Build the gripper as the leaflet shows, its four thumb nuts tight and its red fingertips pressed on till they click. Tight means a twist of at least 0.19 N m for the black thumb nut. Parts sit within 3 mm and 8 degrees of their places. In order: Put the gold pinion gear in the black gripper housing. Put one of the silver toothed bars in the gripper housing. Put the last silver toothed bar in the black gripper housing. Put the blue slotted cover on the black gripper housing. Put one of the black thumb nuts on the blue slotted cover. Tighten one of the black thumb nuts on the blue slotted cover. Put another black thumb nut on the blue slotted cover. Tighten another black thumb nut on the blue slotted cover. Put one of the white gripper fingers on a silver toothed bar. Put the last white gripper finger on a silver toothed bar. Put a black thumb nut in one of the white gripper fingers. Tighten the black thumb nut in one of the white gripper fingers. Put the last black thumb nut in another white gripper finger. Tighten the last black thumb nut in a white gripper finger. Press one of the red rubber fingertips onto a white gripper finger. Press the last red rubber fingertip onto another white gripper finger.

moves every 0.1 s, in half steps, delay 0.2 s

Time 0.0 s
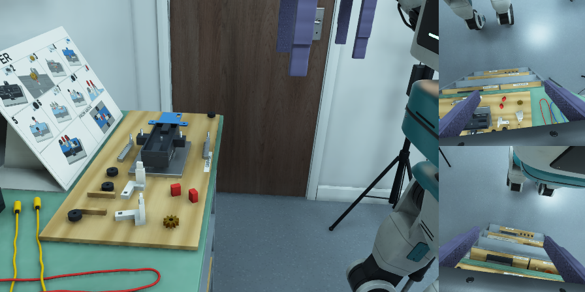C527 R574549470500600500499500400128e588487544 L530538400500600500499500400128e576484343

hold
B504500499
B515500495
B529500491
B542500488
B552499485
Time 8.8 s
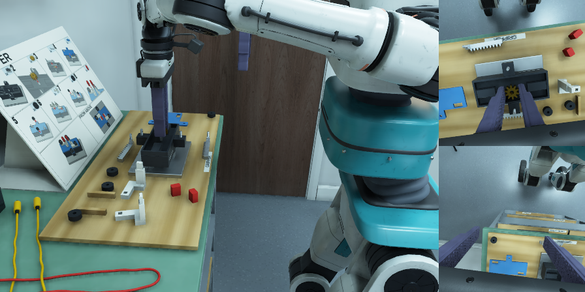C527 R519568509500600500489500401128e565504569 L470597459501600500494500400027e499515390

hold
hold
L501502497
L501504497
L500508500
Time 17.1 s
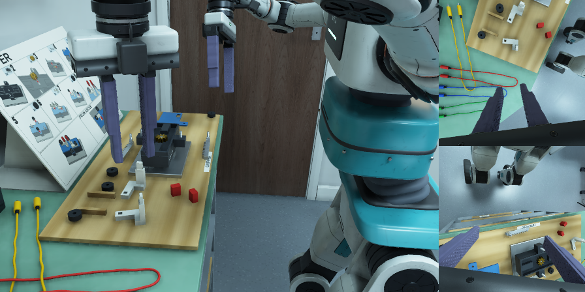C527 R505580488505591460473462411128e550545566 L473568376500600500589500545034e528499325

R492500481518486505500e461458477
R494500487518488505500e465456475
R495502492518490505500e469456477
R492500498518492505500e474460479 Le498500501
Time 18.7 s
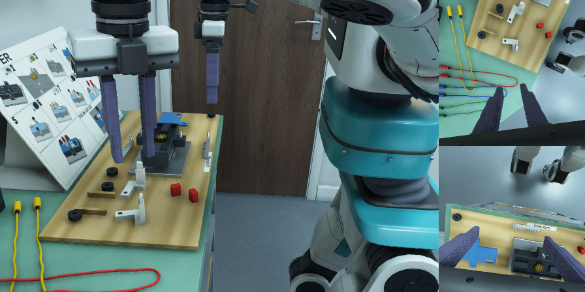C527 R499580482500600500497500400128e530519551 L473568376500600500589500545034e528499325

R489548483500500500460
R488576486502500499460
R495594492
R498580497498500501460
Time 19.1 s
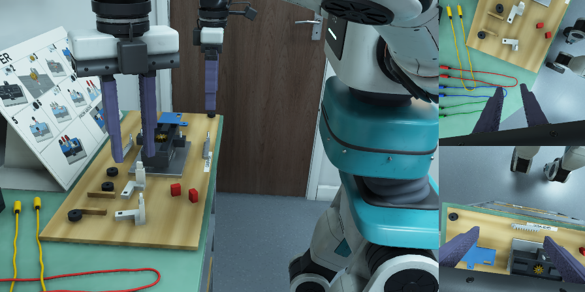C527 R498585481500600500497500400128e528521549 L473568376500600500589500545034e528499325

R499552498498500501460
R500526500498500501460
R500508500498500501469
R500500500
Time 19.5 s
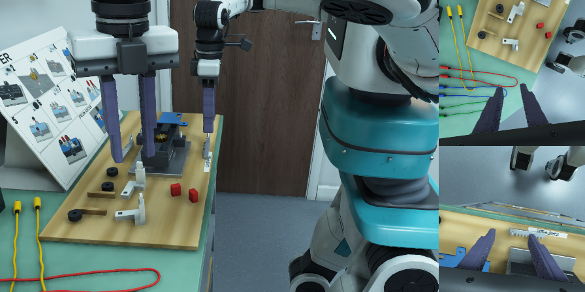C527 R497602480501600501497501400055e526530548 L473568376500600500589500545034e528499325

hold
hold
hold
R497516499
R496532501
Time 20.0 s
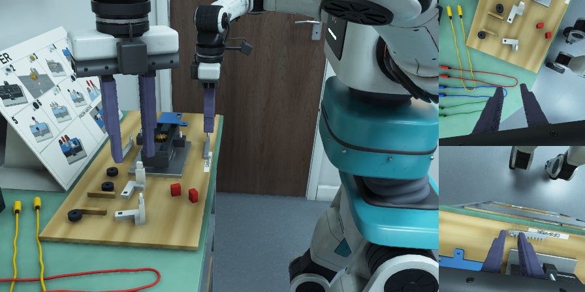C527 R497603479500600500497500400024e527530548 L473568376500600500589500545034e528499325

R498536501
R500530500
R500518500
R500508500
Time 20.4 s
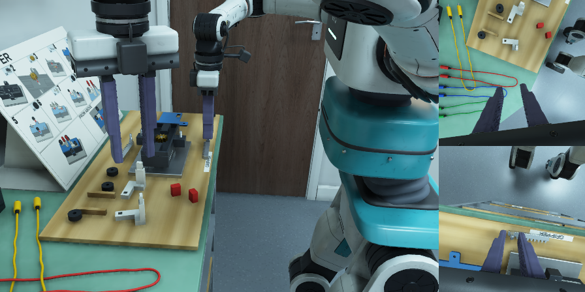C527 R497609480500600500497500400024e526533548 L473568376500600500589500545034e528499325

hold
hold
R500500500500500500476
hold
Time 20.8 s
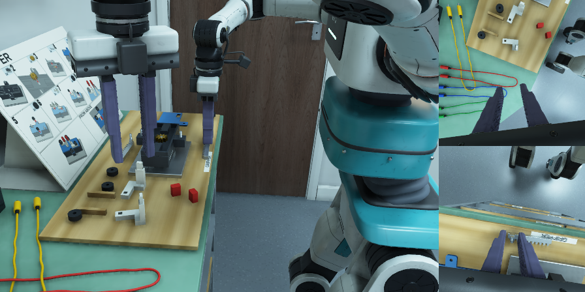C527 R497611480500600500497500400024e526534548 L473568376500600500589500545034e528499325

hold
hold
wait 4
R499474498e496478498
R496444498e497464495
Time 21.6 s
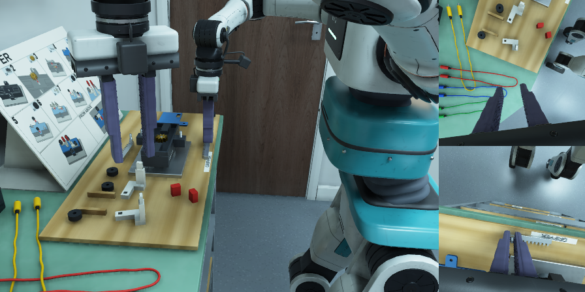C527 R497611479500600500497500400009e526534548 L473568376500600500589500545034e528499325

R487422494502502499500
R473414491
R452430486500502500500
R436452479500502500500
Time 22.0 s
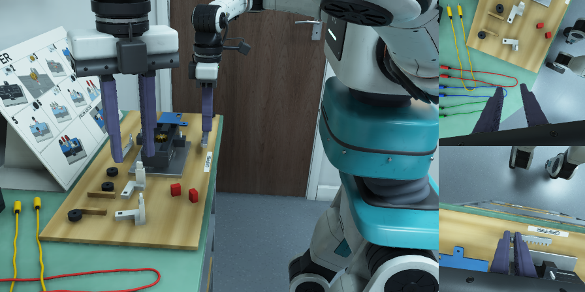C527 R495601479500600500496500400009e526528547 L473568376500600500589500545034e528499325

R427482476500502500500
R430506477501502502500
R451524484
R477532494499502503500
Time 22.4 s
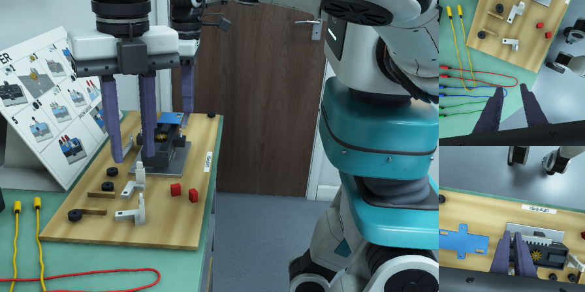C527 R482589474501600500495500400009e520523539 L473568376500600500589500545034e528500325

R493524500
hold
hold
hold
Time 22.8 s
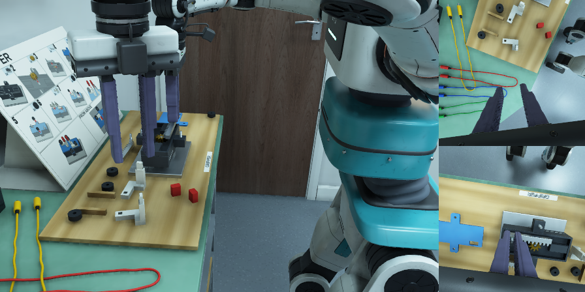C527 R476595472500600500494500400009e518526534 L473568376500600500589500545034e528500325

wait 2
R500502500
R500506500
R500510500
R502508499
